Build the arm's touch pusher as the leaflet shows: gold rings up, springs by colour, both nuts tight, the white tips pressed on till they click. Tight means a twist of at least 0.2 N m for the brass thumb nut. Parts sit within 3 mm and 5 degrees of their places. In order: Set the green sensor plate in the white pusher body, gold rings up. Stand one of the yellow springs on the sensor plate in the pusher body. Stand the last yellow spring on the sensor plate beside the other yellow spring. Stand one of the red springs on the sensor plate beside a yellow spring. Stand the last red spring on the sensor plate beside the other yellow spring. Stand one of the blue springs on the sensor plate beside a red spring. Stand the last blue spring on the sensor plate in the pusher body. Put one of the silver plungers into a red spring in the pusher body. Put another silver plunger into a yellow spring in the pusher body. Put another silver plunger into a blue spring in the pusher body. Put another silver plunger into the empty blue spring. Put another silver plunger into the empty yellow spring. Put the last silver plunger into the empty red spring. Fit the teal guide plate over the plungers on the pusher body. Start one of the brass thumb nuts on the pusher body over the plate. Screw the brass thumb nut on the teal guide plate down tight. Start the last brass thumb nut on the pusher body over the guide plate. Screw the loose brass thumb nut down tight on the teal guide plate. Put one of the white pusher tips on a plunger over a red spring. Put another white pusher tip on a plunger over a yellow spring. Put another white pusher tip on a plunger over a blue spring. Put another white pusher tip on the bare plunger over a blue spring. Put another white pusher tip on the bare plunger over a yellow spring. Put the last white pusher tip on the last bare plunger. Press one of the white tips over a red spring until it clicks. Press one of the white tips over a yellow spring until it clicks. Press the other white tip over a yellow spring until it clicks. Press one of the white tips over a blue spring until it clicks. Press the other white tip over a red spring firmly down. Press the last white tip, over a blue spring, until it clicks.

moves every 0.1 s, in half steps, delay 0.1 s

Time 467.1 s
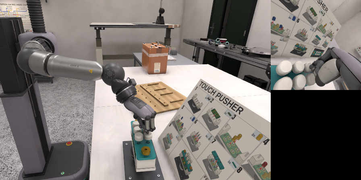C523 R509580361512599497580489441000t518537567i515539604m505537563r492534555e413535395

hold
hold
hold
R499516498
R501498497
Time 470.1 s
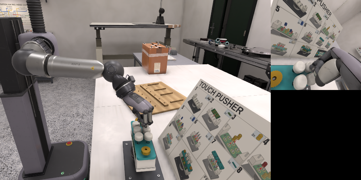C523 R508580369510599497580490441000t518537567i514540604m505537562r492534555e409536394

R458486500i500501500
R463500498
R478508499i500501500
Ri500501500
Ri500501500
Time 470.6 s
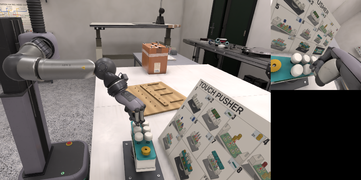C523 R501579368510599497580490441000t518537567i515538604m505537562r492534555e402540391

Ri500501500
Ri500501500
hold
R499502503i500501500
R496504501
R496510501
R496512501i500501500
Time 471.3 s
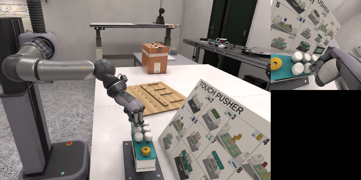C523 R501580368510599497580490441000t518537567i515537604m505537562r492534555e402540391

R497514503
R495518504i500501500
R494522502
R496526499i499502501
hold
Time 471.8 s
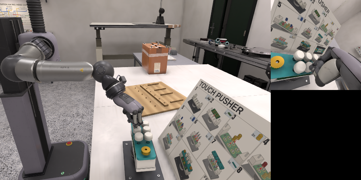C523 R500581369512599497580489442000t518536568i515535603m505537562r492534555e401541391

Ri499504502
hold
R499520496i498507502
R501504496
R504486492i498507502
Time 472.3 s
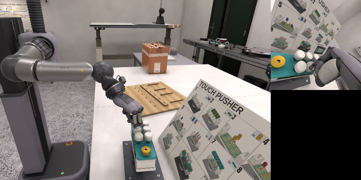C523 R500581369511599497580489442000t518536568i515536603m505537562r492534555e401541391

R507478477i498508502
R508476463i498508502
R506486462i500502501
R503500467
R501508478i500499500
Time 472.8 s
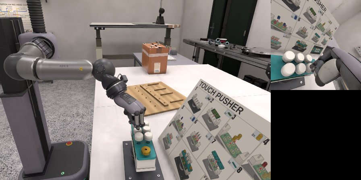C523 R502578361510599497580490441000t518537567i515541605m505537562r492534555e404539392

hold
hold
hold
R501498502
R503502501
R501506502
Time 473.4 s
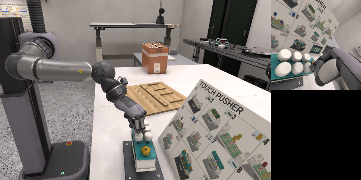C523 R502579360510599497580490441000t518537567i514540604m505537562r492534555e405538392

R499510503
R497512503
R494516502
R494522500i500501500
R496526499
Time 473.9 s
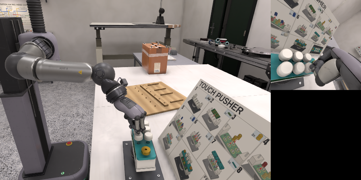C523 R502580360511599496580489442000t518537567i515539604m505537562r492534555e405539392

R496526499i500501500
Ri499503501
Ri499504502
R497522497i499505502
R499504496i499504501
